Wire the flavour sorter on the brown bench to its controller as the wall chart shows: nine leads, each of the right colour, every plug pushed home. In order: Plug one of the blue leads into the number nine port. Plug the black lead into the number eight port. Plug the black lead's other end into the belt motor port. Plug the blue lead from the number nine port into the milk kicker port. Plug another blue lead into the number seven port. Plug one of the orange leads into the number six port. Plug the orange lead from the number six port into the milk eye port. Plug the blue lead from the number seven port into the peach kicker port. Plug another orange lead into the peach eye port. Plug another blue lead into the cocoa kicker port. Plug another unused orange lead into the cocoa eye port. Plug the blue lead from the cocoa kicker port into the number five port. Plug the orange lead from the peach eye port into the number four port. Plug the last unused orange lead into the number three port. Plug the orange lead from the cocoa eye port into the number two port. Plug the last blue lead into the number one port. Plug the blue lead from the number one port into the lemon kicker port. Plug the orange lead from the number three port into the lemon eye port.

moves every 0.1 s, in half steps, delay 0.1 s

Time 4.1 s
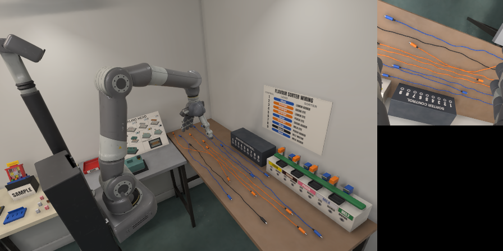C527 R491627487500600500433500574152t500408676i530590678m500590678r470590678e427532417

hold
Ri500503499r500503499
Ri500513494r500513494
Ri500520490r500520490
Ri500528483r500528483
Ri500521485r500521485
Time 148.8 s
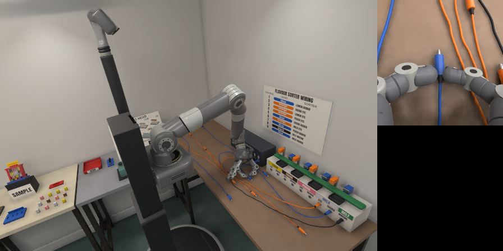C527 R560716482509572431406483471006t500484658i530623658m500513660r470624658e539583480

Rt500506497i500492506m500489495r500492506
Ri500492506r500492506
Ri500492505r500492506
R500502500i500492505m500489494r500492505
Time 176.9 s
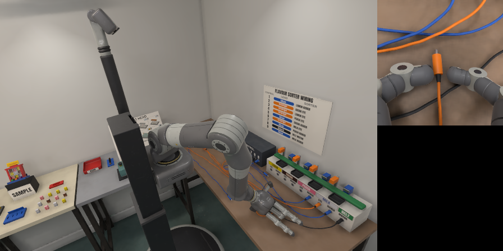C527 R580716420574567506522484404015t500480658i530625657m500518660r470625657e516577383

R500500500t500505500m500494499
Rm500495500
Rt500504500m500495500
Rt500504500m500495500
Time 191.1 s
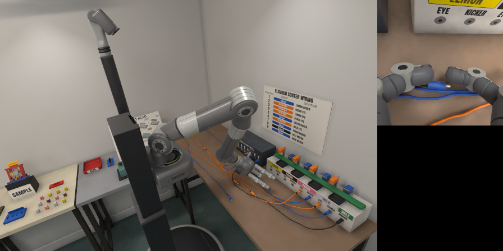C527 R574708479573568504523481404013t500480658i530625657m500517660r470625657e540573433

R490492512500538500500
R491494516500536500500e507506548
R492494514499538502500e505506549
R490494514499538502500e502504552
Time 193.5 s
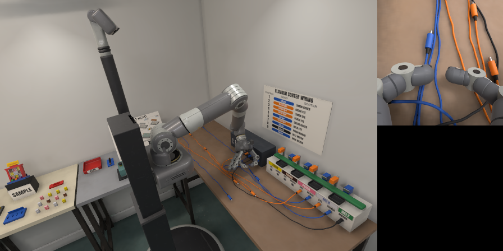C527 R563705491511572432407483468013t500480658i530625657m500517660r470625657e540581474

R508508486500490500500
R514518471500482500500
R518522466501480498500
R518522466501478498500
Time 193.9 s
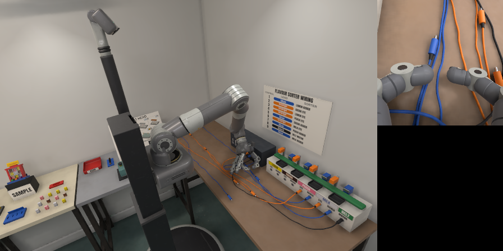C527 R566707487517572433410483459016t500480658i530625657m500519660r470625657e541581472

R518520466501476498500e509504467
R518520466501480498500e509506467
R511522476501488498500e507512481
R504524487
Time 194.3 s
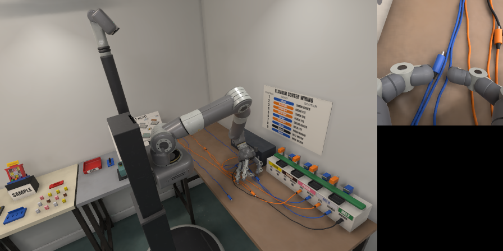C527 R570712479528572436417484446016t500480658i530625657m500519660r470625657e543583466

R501518496
R500510500
R500504500
hold
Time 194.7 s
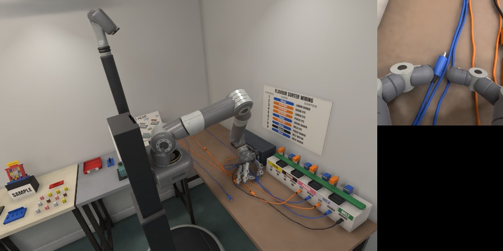C527 R570716479529572437418485445016t500480658i530625657m500519660r470625657e543585466

hold
Rt500505500m500495500
hold
Rt500505500m500495500
Rt500499500m500495500
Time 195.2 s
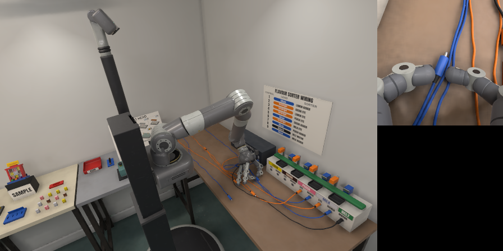C527 R570716479529572437418485445010t500482658i530625657m500516660r470625657e543585465

Rm500494499
Rm500493499
Rm500493499
Rm500493499
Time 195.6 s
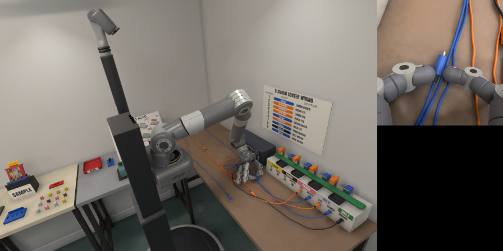C527 R570716478529572437418485445008t500481658i530625657m500513661r470625657e543585465

Rt500502499m500496497
Rt500505498i500498502m500493495r500496503
R500502500t500506498i500496504m500493495r500493506
Rt500506498i500494505m500492495r500493506
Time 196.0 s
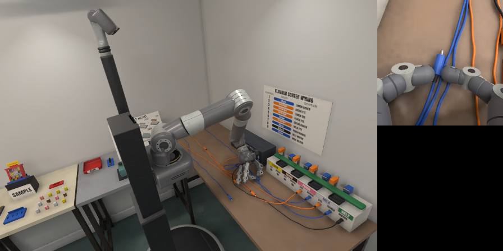C527 R570716479529572437418485445007t500481658i530624657m500511662r470624658e543585465

Ri500493505m500491495r500492506
Rt500506497i500493505m500490494r500492506
Rt500506497i500492506m500490494r500492506
Rt500507497i500492505m500489494r500492505
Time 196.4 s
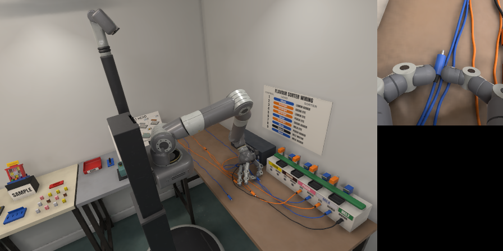C527 R570716479529572437418485445006t500482658i530616664m500511661r470615665e543585466

Rt500507496i500492505m500488493r500492505
Rt500508496i500492505r500492505
R502502501i500492505m500487492r500492505
Ri500492505r500492505
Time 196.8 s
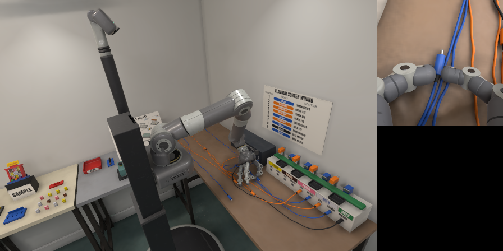C527 R570716479528572436418484446005t500482658i530606670m500511661r470612667e543586466

Ri500494503r500492505
R502500501i500496502r500492505
R504492501i500497501
R506482500i500497501r500492505
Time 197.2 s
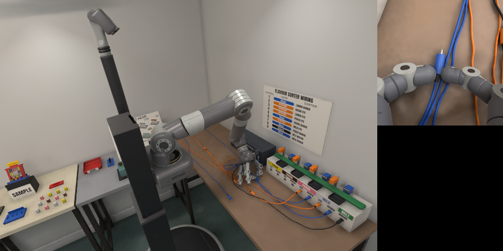C527 R570716479528572436418483446005t500482658i530598675m500511661r470611667e543586466

R511478497i500497501r500492505
R509478496r500492504
R507486498
R502496499r500495502
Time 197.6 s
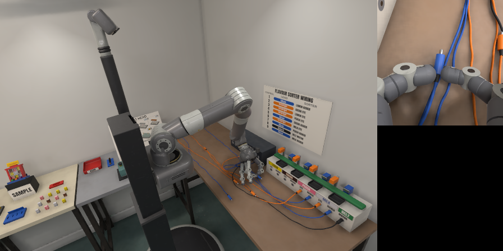C527 R572711478528572437418485445005t500482658i530595676m500511661r470601674e543582465

Rr500496502
hold
R500498500
R500488500
R501480496500498500500e497486487
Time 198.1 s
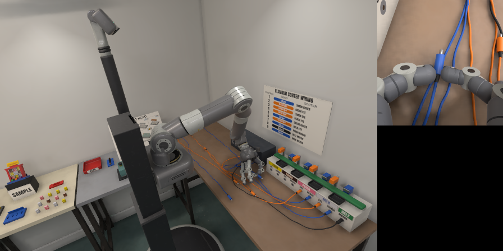C527 R572711478529572437418485445005t500482658i530595676m500511661r470595676e542581464

R506474485498492499500
R514476473496484501500
R515482467493474502500
R517488463491466502500e498486468
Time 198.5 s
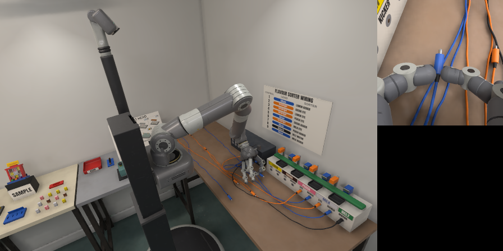C527 R574706475533571438421484440005t500482658i530595676m500511661r470595676e542577461

R517492463489464501500e500488465
R517494463489464501500e499492466
R516496465489464501500e500494465
R517496463489464501500
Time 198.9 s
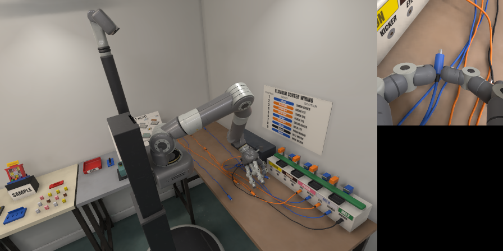C527 R578704467547567443440477423005t500482658i530595676m500511661r470595676e541574453

R519496462491466502500
R519498464491466502500
R519500464491464502500
R520500464489464501500e494496446
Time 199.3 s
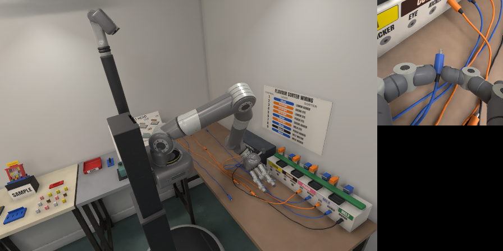C527 R582703459561564453463470412005t500482658i530595676m500511661r470595676e541572444

R521500462489464501500
R520500464491464502500
R522502465491464502500
R524504465491464502500
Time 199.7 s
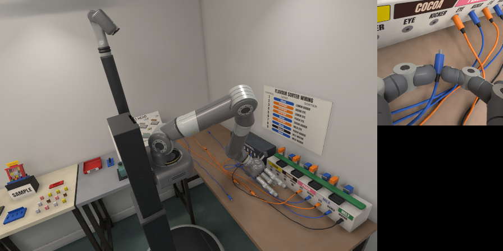C527 R587703452571562466489463408005t500482658i530595676m500511661r470595676e539571433

R526508468491464502500
R527512472491464502500
R530516481491464502500
R528518489493468502500
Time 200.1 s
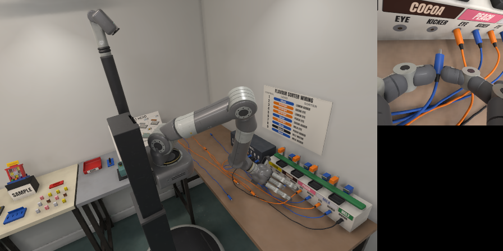C527 R593705445577561482514456412005t500482659i530595676m500511661r470595676e536570424

R514512494496482501500
hold
hold
hold
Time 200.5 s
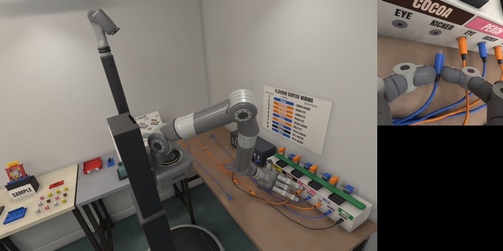C527 R597707444579561491528452417005t500482659i530595676m500511661r470595676e536571421

R509498507501498504500
R517498513498494508500
R520496516498492508500
R519496514498494508500e497486510
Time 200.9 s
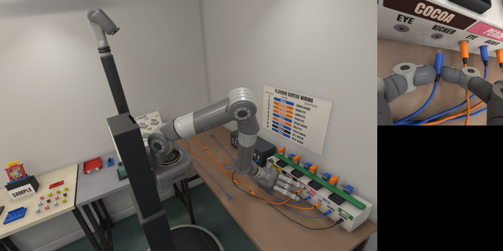C527 R598707446577563492531453417005t500482659i530595676m500511661r470595676e536569422

R514498508
R510498507
R507500506
R507500504501498498500
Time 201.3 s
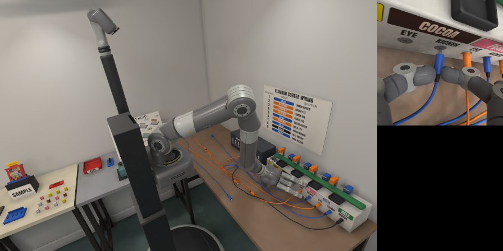C527 R601707448575566494534453419005t500482659i530595676m500511661r470595676e536568424

R506500500504492487500
R505500497509488476500
R502502494512486472500
R502502494512484470500
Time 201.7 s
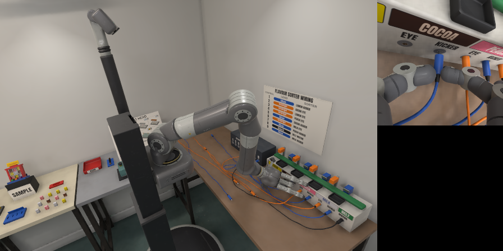C527 R602707448581559499533452418005t500482658i530595676m500511661r470595676e536573418

R501502496513484468500
R501500496512486470500
R502500499507492481500
R504500501
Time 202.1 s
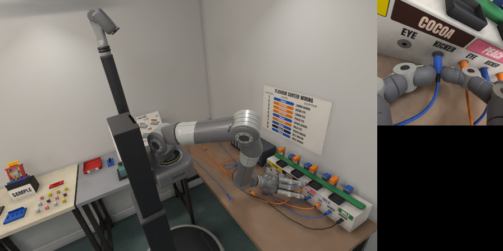C527 R602707447591539513532453418005t500482658i530595676m500511661r470595676e535587405

R505498504
R507498504
hold
hold
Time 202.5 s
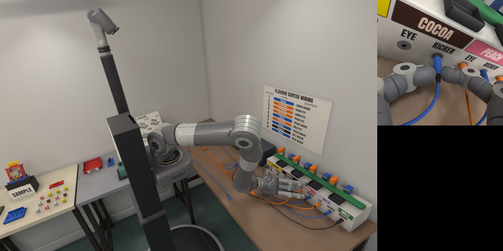C527 R603707448592536514531453418005t500482658i530595676m500511661r470595676e535589403

R504500501t500506497m500491496
Rt500502499m500497499
R502500501t500499500m500501500
R500500500t500497500m500502500
R495504496498504506500t500496500m500504500
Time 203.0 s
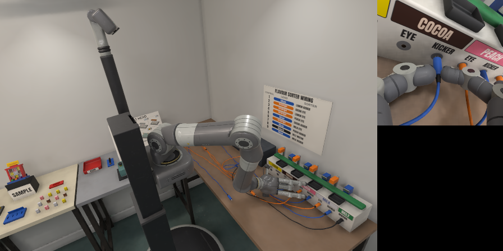C527 R603707448592536514531453418005t500482658i530595676m500511661r470595676e535589403

R490508491497506512500t500496500m500504500
R486510490494508515500t500498500i500507497m500505500r500507497
R486510490494508515500t500501500i500516491r500517491
Ri500517490m500502499r500517490
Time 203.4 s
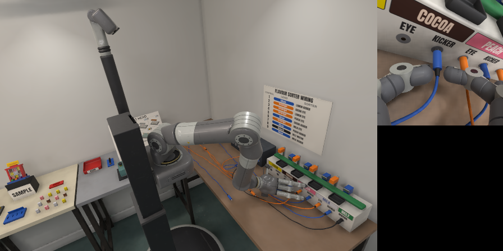C527 R601708446590543510531453418013t500479658i530596676m500515661r470596676e535586405

Ri500516490r500516490
R500500500499500502500i500513490r500514490
R500500500t500505500i500512491m500495500r500512490
Rt500506500
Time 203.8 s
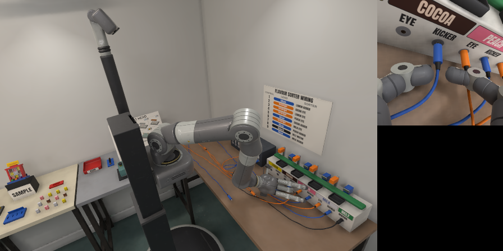C527 R600709445588546507532453418014t500480658i530617663m500517660r470618663e535584407

Rm500495500
Rt500504500m500495500
Rt500504500m500495500
Rt500504499m500495500
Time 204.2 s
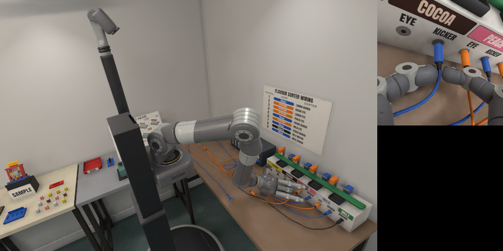C527 R600709445588547507532453418003t500485659i530624657m500511660r470621660e535584407

Rt500505499m500494499
R502500501t500501499m500497499
Rt500503498m500495497r500503497
Rt500505497i500496503m500492496r500499500
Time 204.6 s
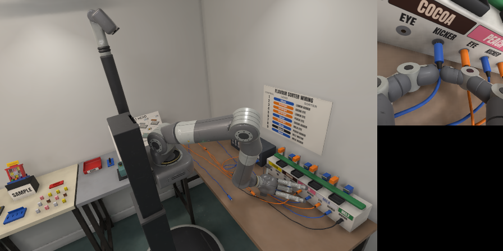C527 R600709445588547507532453418000t500486659i530624658m500510661r470621660e535584407

Rt500505497i500494505m500493496r500498502
Ri500494505r500497502
Ri500497503m500492496r500498502
R504500501t500506496i500498502m500491495r500497502
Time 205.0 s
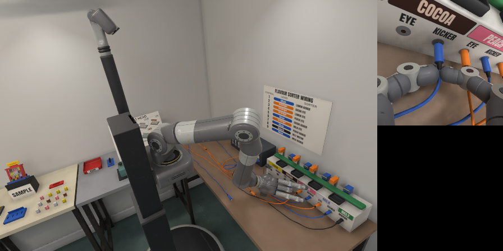C527 R600709445588547507532453418000t500486659i530616665m500509661r470616665e535584407

R505502504i500497502r500498501
R511500505t500507496i500496503m500490494r500497502
R516500509i500496502r500493504
R520498510i500498501r500492505
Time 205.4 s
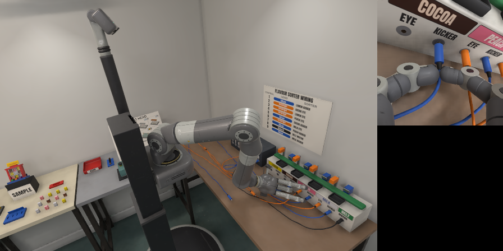C527 R600709445588547507532453418000t500487658i530610669m500510660r470612667e536584407

R521498512r500493504
R518498509i500494503r500493504
hold
Ri500494504r500495502
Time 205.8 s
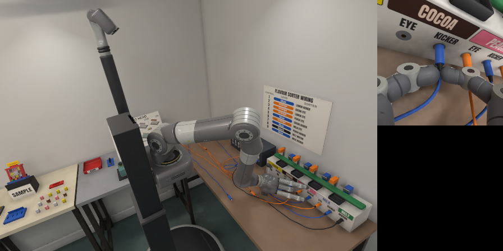C527 R602709446588547507532453418000t500487658i530607670m500510660r470603673e536584408

Ri500494503
R513496506t500506497r500498501
R508498502t500503498i500503498m500493497r500506497
R501498498t500498499i500516490m500501499r500518489
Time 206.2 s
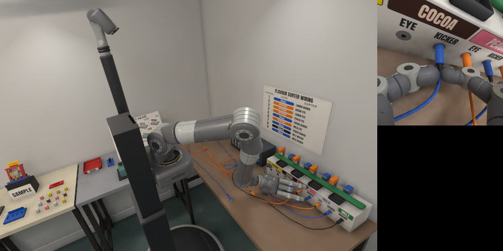C527 R602709446588547507532453418000t500487658i530598675m500510660r470598675e536584408

R495498496t500495500i500521486m500506500r500519488
R490494497t500494500i500519486m500508500r500517488
R483480501499504502500i500513490m500506501r500512490
R478466504501508504500
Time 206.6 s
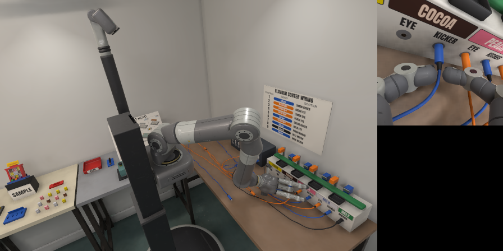C527 R601709446588547508532453418008t500483658i530618662m500515660r470617663e536583407

R477460508503518511500t500499500
R474458511506526516500
R471458515507530519500
R469460514509532519500
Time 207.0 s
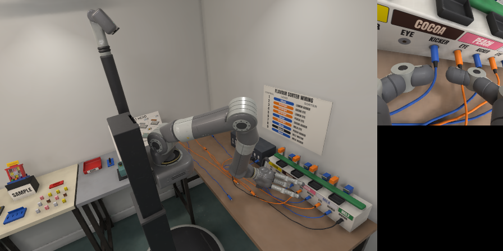C527 R596701447585553498525457413013t500480657i530625657m500517660r470624657e533573411

R467462516509532519500
R462464518509530519500
R458468524510530517500
R456472523510532517500
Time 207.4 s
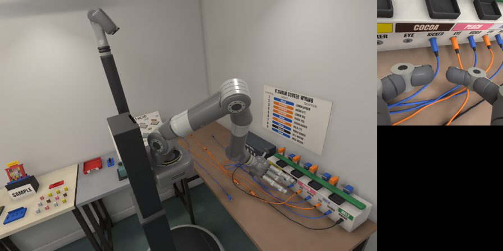C527 R588692450574565484509466406014t500480658i530625657m500517660r470625657e528558420

R453476526512532518500t500501500
R451480528512532516500
R449488527513532514500
R448494531515532514500e484478527
